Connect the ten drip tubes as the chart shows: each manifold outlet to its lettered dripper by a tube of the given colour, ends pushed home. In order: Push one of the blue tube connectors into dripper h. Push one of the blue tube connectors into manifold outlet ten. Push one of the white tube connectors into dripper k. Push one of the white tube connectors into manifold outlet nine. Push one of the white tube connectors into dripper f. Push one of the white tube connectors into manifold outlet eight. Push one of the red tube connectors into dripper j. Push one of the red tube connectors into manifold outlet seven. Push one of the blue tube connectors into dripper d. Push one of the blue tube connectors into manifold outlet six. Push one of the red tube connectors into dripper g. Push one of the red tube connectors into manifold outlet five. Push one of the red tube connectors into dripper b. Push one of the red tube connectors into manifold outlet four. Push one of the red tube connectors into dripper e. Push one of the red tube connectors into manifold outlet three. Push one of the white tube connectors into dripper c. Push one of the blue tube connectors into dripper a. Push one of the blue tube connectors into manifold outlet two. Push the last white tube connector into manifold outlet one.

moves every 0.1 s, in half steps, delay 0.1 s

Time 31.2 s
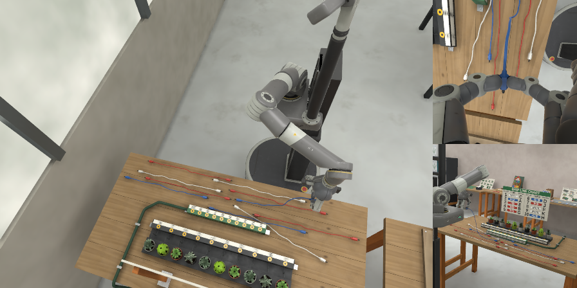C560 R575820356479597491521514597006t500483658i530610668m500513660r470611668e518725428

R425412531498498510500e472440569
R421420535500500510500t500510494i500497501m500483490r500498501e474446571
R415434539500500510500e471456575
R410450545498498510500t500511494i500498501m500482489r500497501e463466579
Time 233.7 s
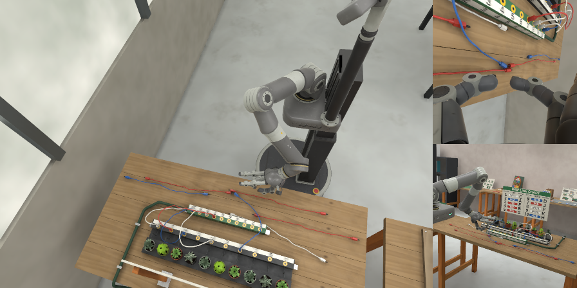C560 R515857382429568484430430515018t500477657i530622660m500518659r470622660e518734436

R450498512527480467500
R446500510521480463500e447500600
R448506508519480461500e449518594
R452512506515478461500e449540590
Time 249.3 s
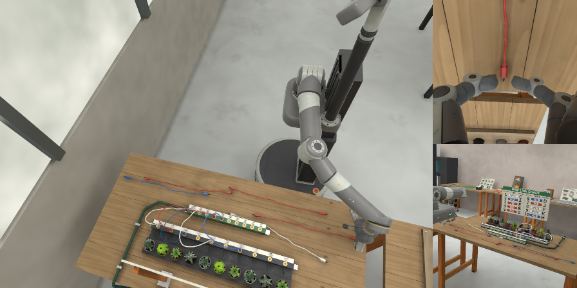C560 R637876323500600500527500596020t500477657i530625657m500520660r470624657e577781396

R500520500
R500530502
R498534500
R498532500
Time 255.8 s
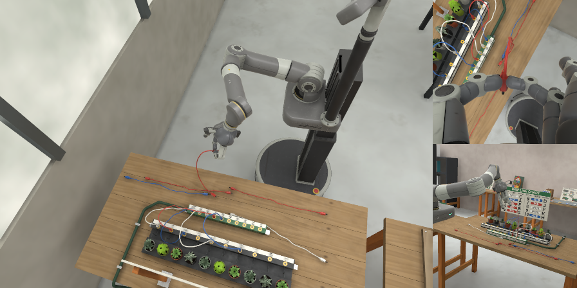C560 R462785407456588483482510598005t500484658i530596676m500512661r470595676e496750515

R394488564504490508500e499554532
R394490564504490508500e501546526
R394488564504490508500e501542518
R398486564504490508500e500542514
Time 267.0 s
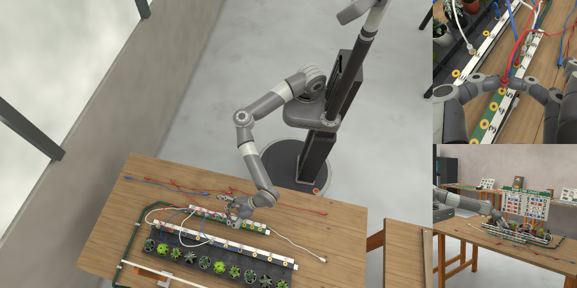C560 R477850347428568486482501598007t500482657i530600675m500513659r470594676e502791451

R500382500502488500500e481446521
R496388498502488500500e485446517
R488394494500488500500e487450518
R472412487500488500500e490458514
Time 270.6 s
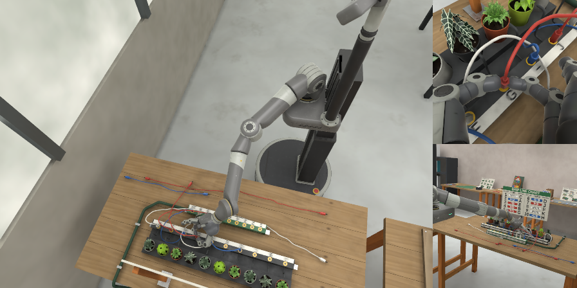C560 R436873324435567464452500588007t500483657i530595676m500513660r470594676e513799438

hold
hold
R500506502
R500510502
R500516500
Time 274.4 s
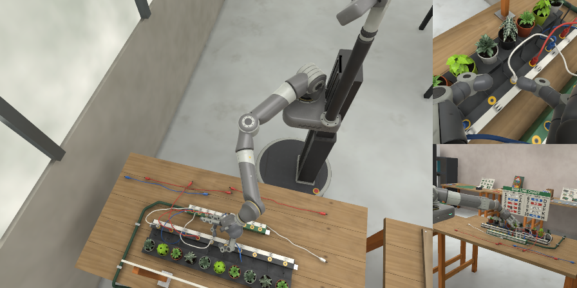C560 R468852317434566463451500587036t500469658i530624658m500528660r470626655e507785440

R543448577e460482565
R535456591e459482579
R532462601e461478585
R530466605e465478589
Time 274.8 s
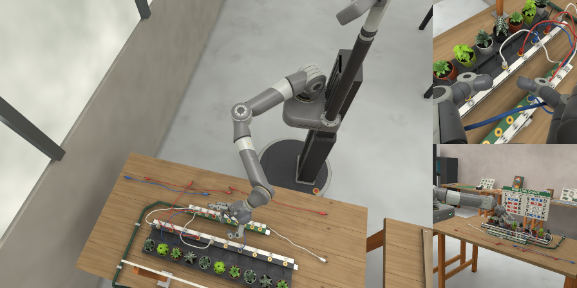C560 R476842332434566463451501587035t500470658i530624658m500528660r470625656e500782453

R528466605e471478587
R527470595e479476575
R523474581e486480561
R516480559e492486544
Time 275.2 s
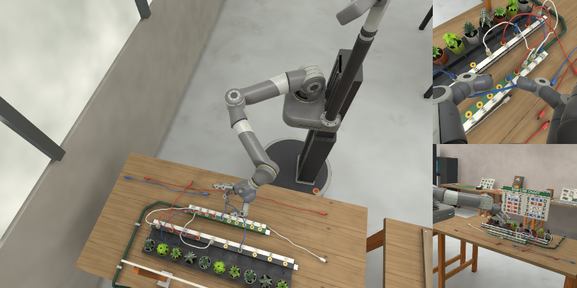C560 R483835356435566463451501587035t500470658i530624658m500528660r470625657e493777475

R509488540
R505494520
hold
hold
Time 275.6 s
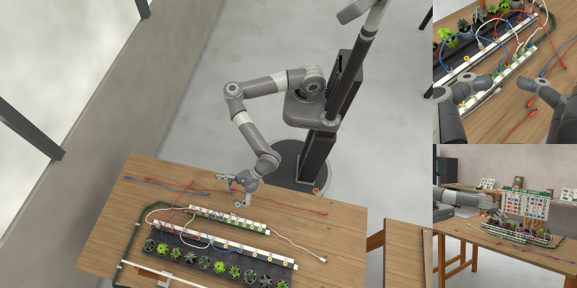C560 R485832363434566463451500587035t500470658i530624658m500528660r470625657e492776479

hold
hold
hold
B500500492
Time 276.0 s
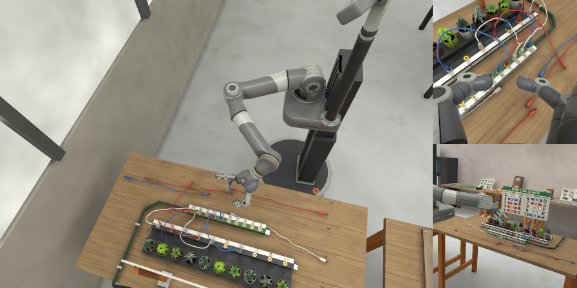C560 R485832363434566464452500588035t500470658i530624658m500528660r470625657e492775479

B500500480
B500500472
R498500504 B500500477
R500500500 B503500490
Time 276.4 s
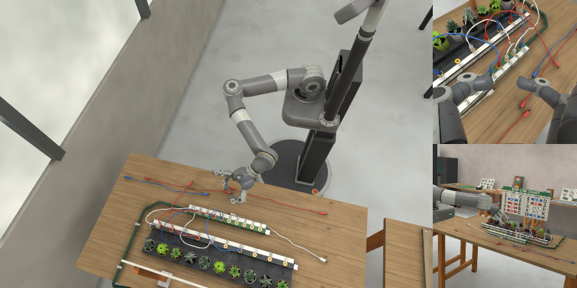C560 R477832371432566468457500590035t500470658i530624658m500528660r470625657e492775486

B514500499
B529500500
B539500499
R494502504 B540500499
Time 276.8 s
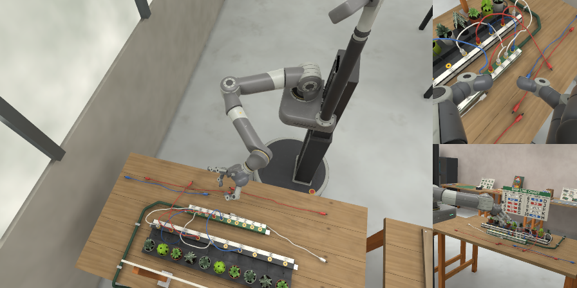C560 R471832373432566469458500591035t500470658i530624658m500528660r470625657e486775488

B531500499
B515500499
hold
hold
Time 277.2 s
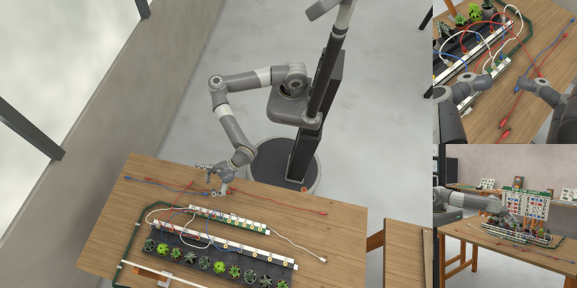C560 R457833378432566469458500591035t500470658i530624658m500528660r470625657e473775492

hold
hold
hold
hold
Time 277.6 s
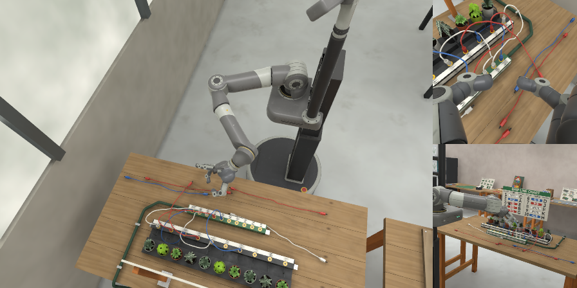C560 R458832378432566469458500591035t500470658i530624658m500528660r470625657e473775492

hold
hold
R490508506506496498500t500505500i500501499m500495500
R480518515512492496500
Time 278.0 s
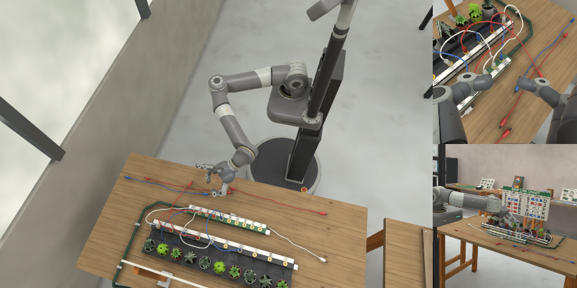C560 R458832377432566469458500591035t500470658i530624658m500528660r470625657e473775492

R465532525518484493500m500495500
R449546536526478491500t500503500m500495500e500506544
R435556544531474485500e502512544
R432564548533472479500t500503500e501508538
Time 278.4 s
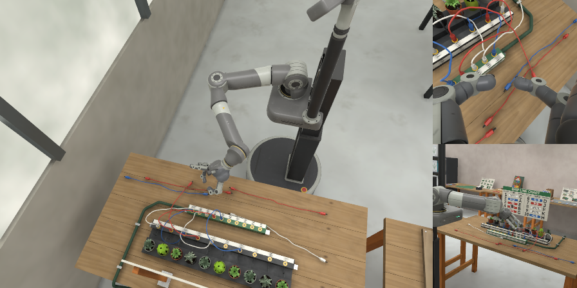C560 R450840383438573472448489585025t500474658i530623659m500523660r470625657e473775498

R430564548531474471500t500502498i500501499m500496498r500498502e501506524
R432560546529480465500t500502500i500502498m500500501r500500501e500510504
R437552540525486461500t500501499i500501499m500496499r500499501e502516486
R443550534521490459500t500500501i500503497m500502501r500500499e501520464
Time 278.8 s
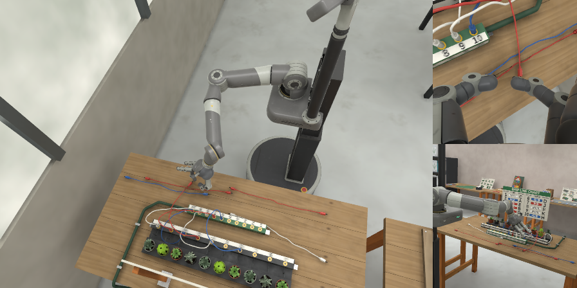C560 R435854393460590482431483570019t500477657i530622659m500519659r470624657e473777503

R449550530519494461500e502522450
R455552528517496465500e504528438
R463550523513496472500i500504496r500503497e506528436
R473550519511498480500r500503497e510530442
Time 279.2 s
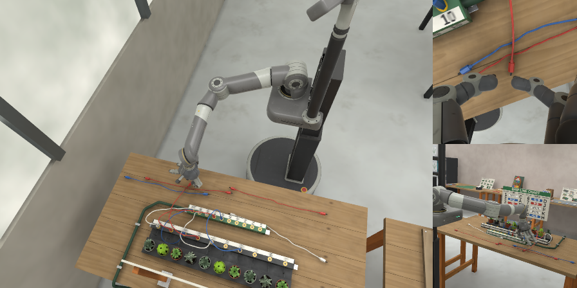C560 R425866400489599494423495564020t500477658i530622660m500520660r470620661e474783493

R482544513508498488500r500503497
R492534506r500503497
R496518504r500503497
R500508502r500503497
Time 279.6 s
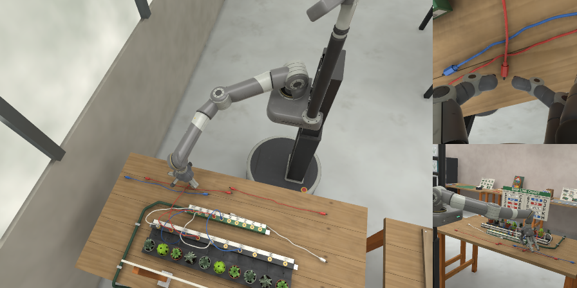C560 R421876403501600500422501562021t500477658i530622659m500521660r470618663e476788483

hold
Rr500505496
Rr500506495
R498502502
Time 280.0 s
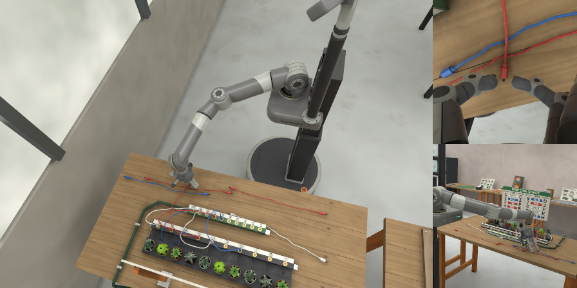C560 R421877403500600500422500563021t500477658i530622659m500521660r470616665e476789483

R500512500500502500500r500505496
R500524500r500505496
R500532500502502500500r500505496
R500532500r500503497
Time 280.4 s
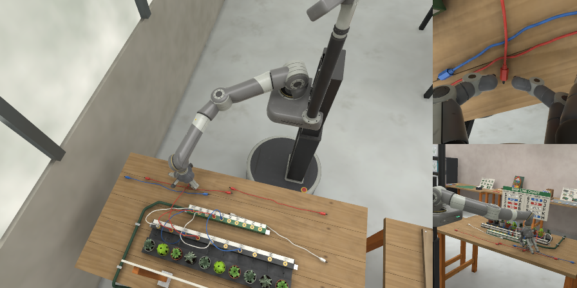C560 R420880403500600500423500563021t500477658i530622659m500521660r470622660e477791481

R500528500500502500500
R500520500r500502498
R500512500
R500508500
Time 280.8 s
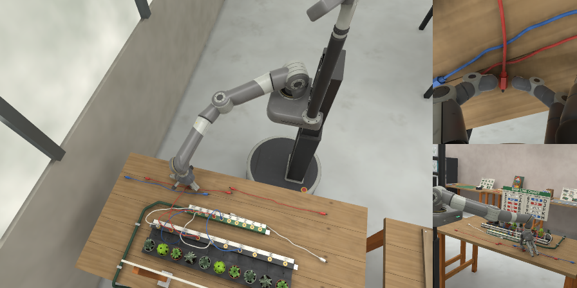C560 R420886403500600501423500564021t500477658i530622659m500521660r470624657e478793480

hold
hold
Rt500504500i500503497m500497500
Rt500505500m500495500
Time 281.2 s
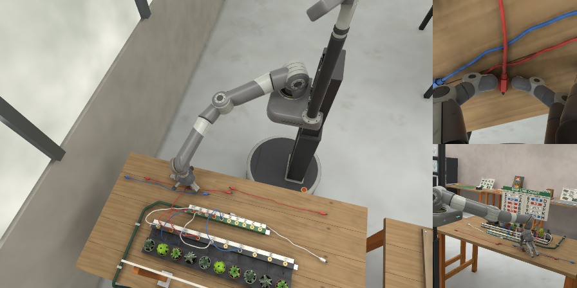C560 R420887403500600500423500564021t500477658i530622659m500521660r470625657e478793479

Rt500505500
Rt500504500i500503497m500495500
Rt500503500m500495500
Rt500504500m500495500
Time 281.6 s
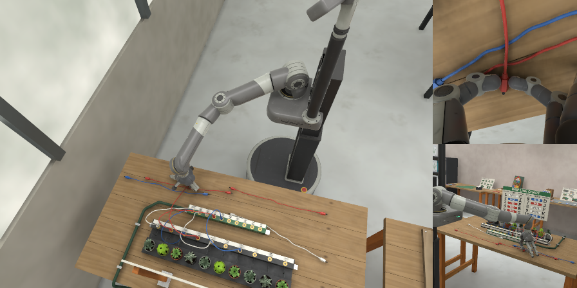C560 R420887403500600500423500564010t500482658i530621660m500515660r470625657e478793480

Rt500501498m500496498r500499501
Rt500502498i500502498m500496497r500497503
Rt500503498i500501499m500494497r500495504
Ri500501499
Rt500504498i500501499
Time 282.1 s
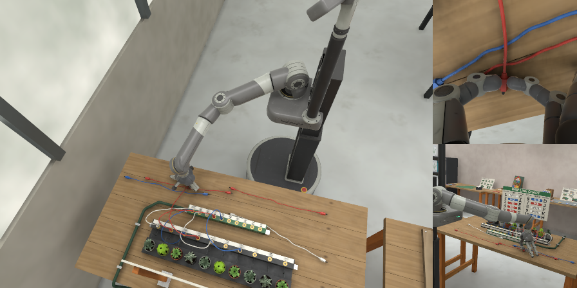C560 R420887403500600500423500564007t500483658i530619662m500513659r470622659e478793480

Ri500501499m500494497r500496503
Ri500501499m500493497r500496503
Rt500505498r500495504
Ri500501499m500492496
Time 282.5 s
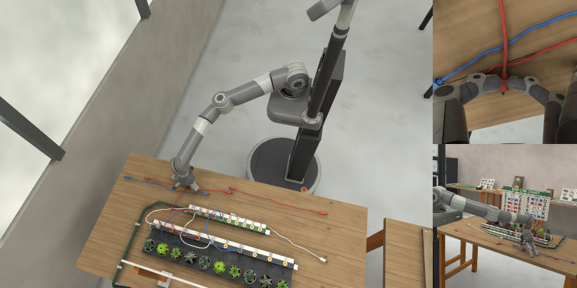C560 R420887403500600500423500564006t500483658i530617664m500513660r470616663e478793480

Rt500506497m500491495r500497502
hold
Rt500507496i500502499m500489494r500497502
R502498500m500488494r500496503
R502492500498500502500
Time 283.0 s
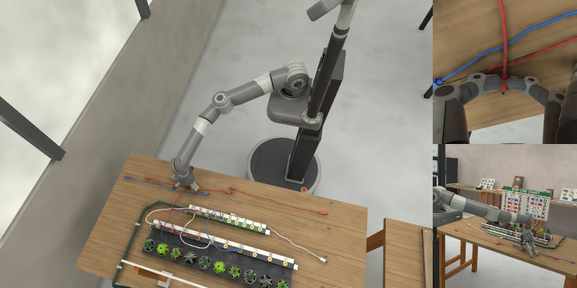C560 R420886403500600501423499564006t500483658i530616664m500513660r470614665e478793480

R502476498498502508500t500508496i500499500m500487493r500496503
R506458496498506512500t500509495i500497502m500486492r500497502
R514436492497508520500t500510495i500495503m500485492r500497502e486462547
R520418485495510528500i500494504m500484491e486452551
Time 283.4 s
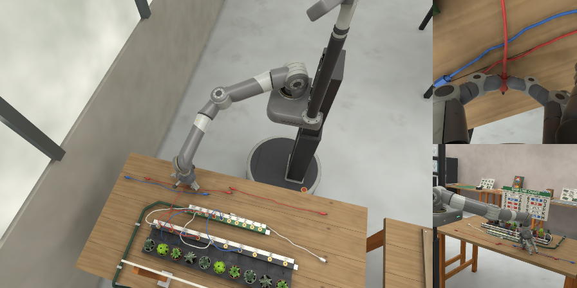C560 R421880402492600500426494566006t500483658i530614665m500513660r470609669e476790484

R525404479495510530500t500510494i500494504m500484490r500497501e487434536
R531398473495510532500t500511494i500494504m500483490r500497501e491426520
R535394469493512534500i500495503m500482489r500498501e494422508
R537392467493512534500e500420500
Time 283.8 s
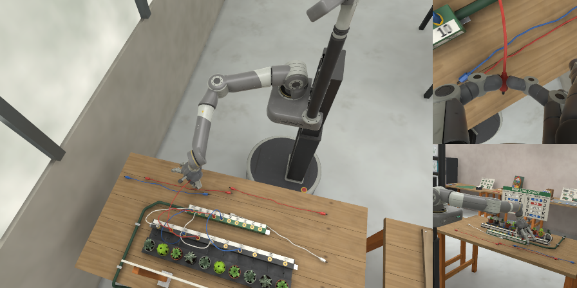C560 R427858397467594497434480573006t500484658i530607670m500513660r470605670e473776493

R541404467493510532500t500512493i500497501m500481488r500498501e503428484
R551418460491510532500e507434468
R564438452489510534500t500513492i500498501m500479486r500497502e509448458
R576456445485508535500e510462448
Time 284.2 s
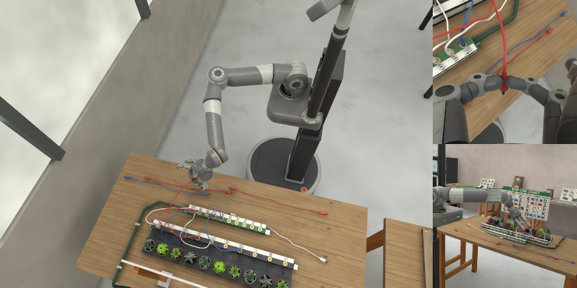C560 R439836387441580493449469580005t500484658i530603672m500513660r470603672e474757488

R588474441481502533500t500514492i500497502m500478486r500497502e512476440
R596486437475498533500e514490433
R594496437469494531500t500514491i500497502m500477484r500497501e514508433
R588506437467490531500e512526438
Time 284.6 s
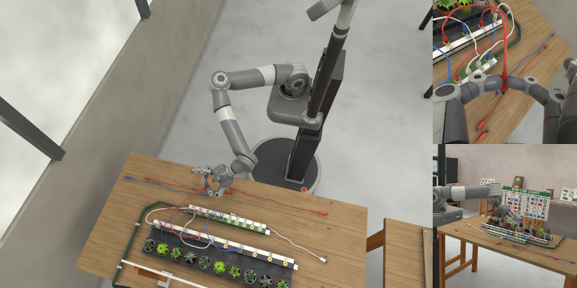C560 R456832375425564481455472585005t500484658i530601673m500513660r470601673e477754478

R574526437465488529500t500515490i500497501m500475483r500498501e512552436
R562548436463486529500e514578435
R548570434461484529500t500516490i500497501m500474482r500497501
R536586437461484527500
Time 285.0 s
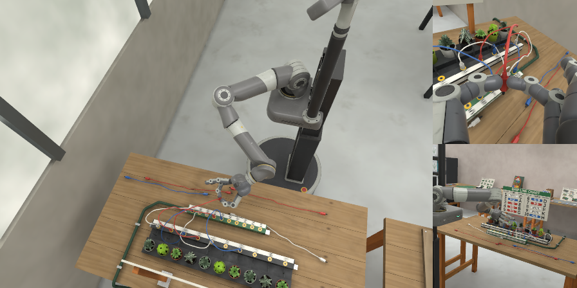C560 R472840359416534458451488586005t500484658i530597675m500513660r470598675e481770460

R528590443465484525500i500498501m500473481r500497501
R522588451471484521500
R515578465479488517500
R507566478486492510500
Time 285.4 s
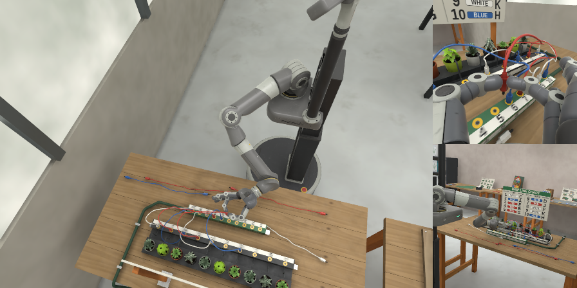C560 R478858347418510444444499583005t500484658i530596676m500513660r470595675e489791449

R502552490494494504500
R498540500
R498528502500500500500
R498518502
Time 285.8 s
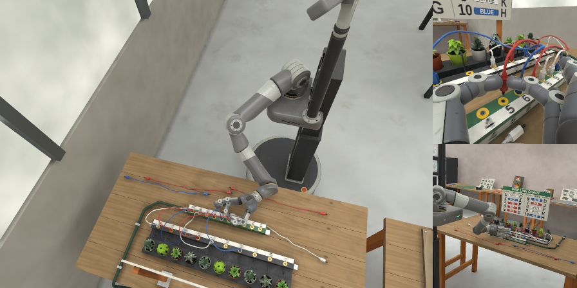C560 R479867346419506442442500581005t500484658i530596676m500513660r470595675e493797447

R498508502
R498504502
hold
hold
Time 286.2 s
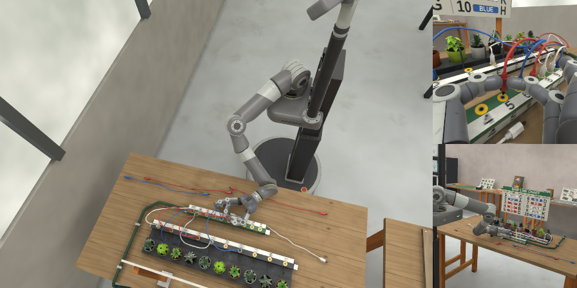C560 R478868346419506442442500581005t500484658i530596676m500513660r470595675e493798447

R500502500
R500506500
R500508500
R500510500
R500512500e506498488
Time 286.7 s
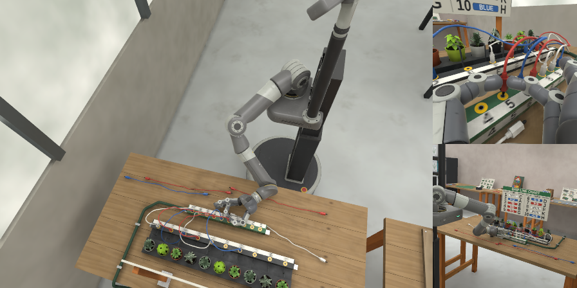C560 R478870346419506442442500581005t500484658i530596676m500513660r470595675e494799446

R500512500e507492482
hold
R500504502
hold
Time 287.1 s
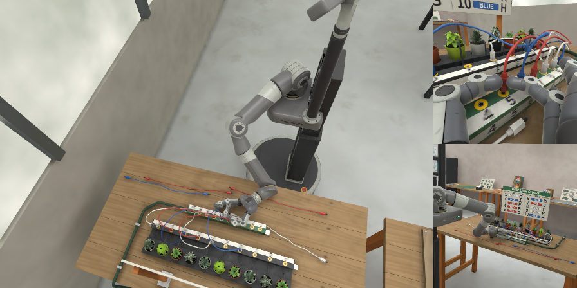C560 R478871346419506442442500581005t500484658i530596676m500512660r470595675e495798444

hold
hold
Re504496492
R500504500e507484482
Re511476474
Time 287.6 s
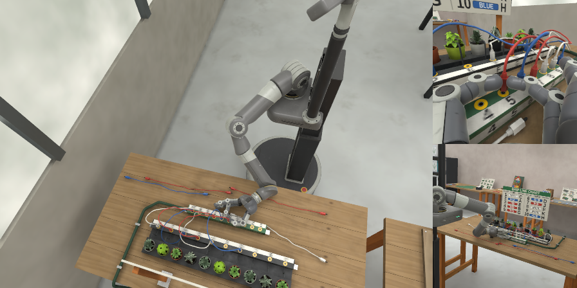C560 R478871346419506442442500581005t500484658i530596676m500512660r470595675e495796442

Re511478476
R500508500
R500512502
R500516502
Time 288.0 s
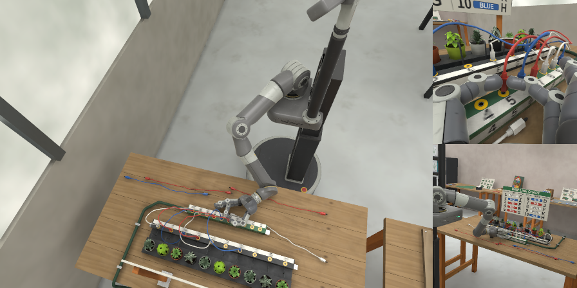C560 R478872346419506442442500581005t500484658i530596676m500512660r470595675e497793439

R500518502
R500522502
R498524502
R498528502e512504488
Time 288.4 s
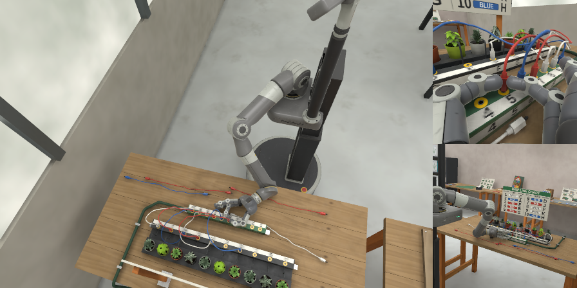C560 R478873346419505442442500581005t500484658i530596676m500512660r470595675e497795439

R498528500e515502481
R498522500
hold
hold
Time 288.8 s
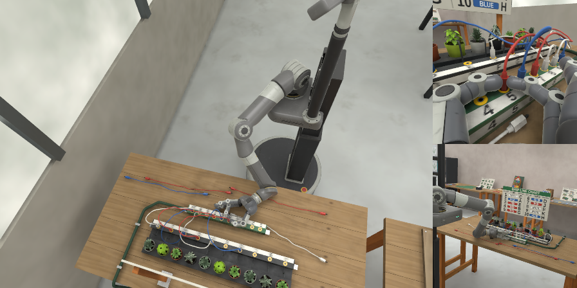C560 R479874346419505442442500581005t500484658i530596676m500513660r470595675e499794437

R498510500t500512493m500481488
R498500502t500504498m500494497
R498498500t500499500m500501500
Rt500498500m500502500
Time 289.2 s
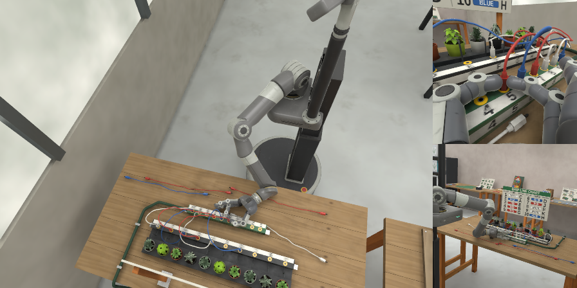C560 R479874346419506442442500581006t500484658i530596676m500513660r470595675e498793437

Rt500496500m500503500
Rt500495500i500502499m500505500r500502499
Rt500492500i500514492m500509500r500514493
Ri500517491m500506500r500517491
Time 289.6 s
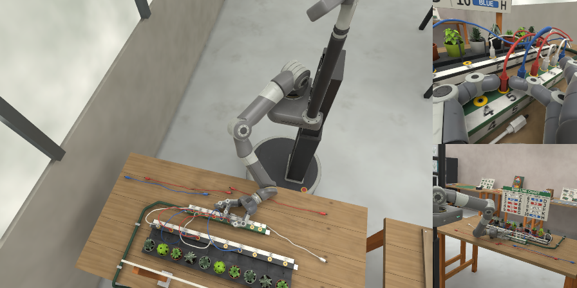C560 R478873346419506442442500581017t500479658i530599674m500518660r470599674e498793437

Rt500497500i500516490r500520488
R502500502t500500499i500513491r500516489
R506496506t500501500i500512491r500511491
R512490510r500506495
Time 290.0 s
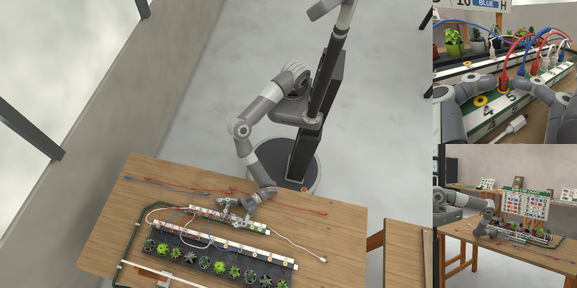C560 R479873346419506442442500581023t500476658i530617663m500522660r470620661e498793438

R521474515502498494500i500505496r500503497
R527456519504496488500i500502498r500502498
R529432521505496480500
R529412519507496472500i500501499e461390535
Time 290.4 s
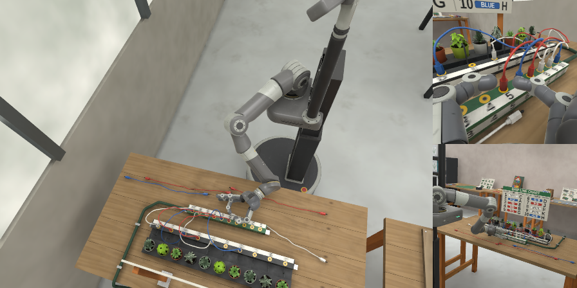C560 R484864350421515440440503580022t500476658i530624658m500522660r470624657e492783442

R527400515509494466500
R532402509511492460500
R550422504513492458500
R572444502515494457500m500499500
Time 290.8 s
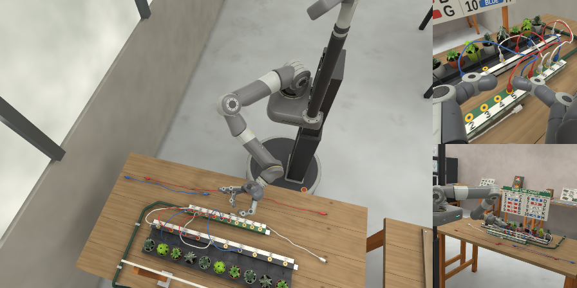C560 R491846353430538439439513578022t500476658i530625657m500522660r470624657e487761450

R596472501514494455500t500501500
R612492502514496455500
R620502502517496457500
R622504502517498457500e515488483
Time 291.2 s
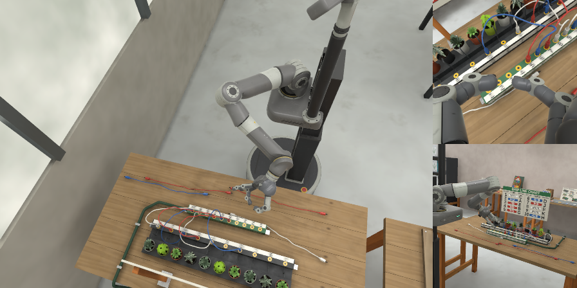C560 R513842353449564442442524578021t500477658i530625657m500521660r470624657e487747453

R624506502517502457500e517498475
R626506502517508459500e525502461
R626508500519514461500e534504447
R624516500519520463500e542508439
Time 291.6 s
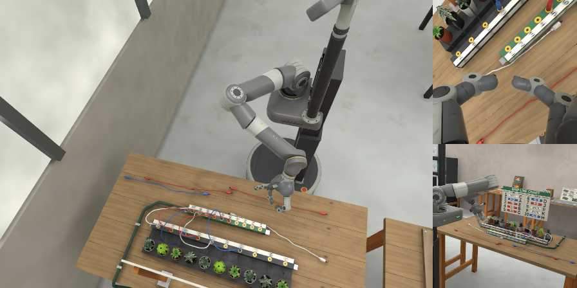C560 R543844355471584455457531585020t500477658i530625657m500521660r470624657e494745444

R622524500519528467500e550514430
R618534500519532469500e557524426
R614542500519534471500e564526428
R612550500521534475500e564536432
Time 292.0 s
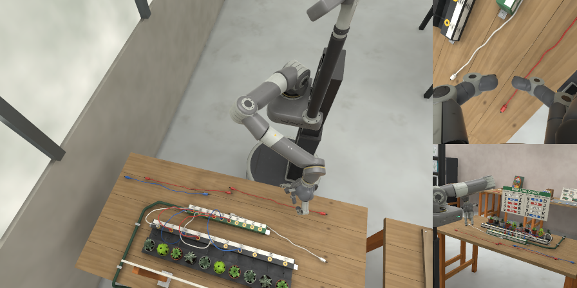C560 R567850355482594470481526595020t500477658i530625657m500521660r470624657e503748432

R610554500521534477500e566544436
R608556500521534477500e566552442
R598558501521530481500e564554450
R584560501518526485500e561554458
